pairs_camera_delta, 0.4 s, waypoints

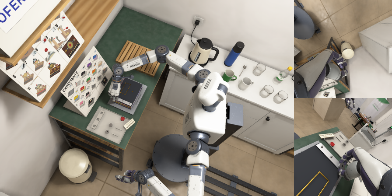R -221 -7 1798, -12 47 88, -15 86 -48, 16, tips 14 31 124, 23 62 125, 6 62 124, -10 41 63, -21 39 57. L -171 473 1480, -96 -7 28, -21 -48 -85, 10, tips 15 -34 124, 24 -59 125, 7 -60 125, -10 -40 66, -21 -39 59. Camera 1703, 10 -45 -89

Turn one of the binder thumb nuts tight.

R: position x=+2 y=+0 z=+0 rotation rx=-3.8 ry=+14.6 rz=+30.3 grip=-15 thumb thumb_x=+3 thumb_y=+18 thumb_z=-6 index index_x=-2 index_y=-11 index_z=-3 middle middle_x=+0 middle_y=-9 middle_z=-4 ring ring_x=+0 ring_y=+0 ring_z=-4 little little_x=+0 little_y=+0 little_z=-3 | L: position x=+0 y=+0 z=+0 rotation rx=-0.1 ry=+0.2 rz=+0.2 grip=+1 thumb thumb_x=+0 thumb_y=+0 thumb_z=+0 index index_x=+0 index_y=+0 index_z=+0 middle middle_x=+0 middle_y=-1 middle_z=+0 ring ring_x=+0 ring_y=+0 ring_z=-1 little little_x=+0 little_y=+0 little_z=+0
